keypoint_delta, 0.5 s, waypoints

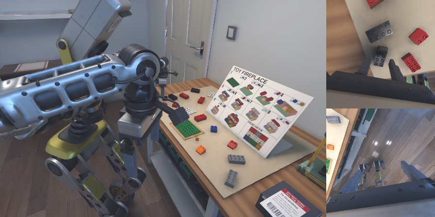R -41 304 301, 0 100 0, -35 0 -94, 110. L 0 532 1055, 0 100 0, -2 0 -100, 48. Base. Camera 588, 0 52 85, 100 -1 0

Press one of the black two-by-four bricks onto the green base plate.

R500500500 L500523500499500501499500501 B500500500
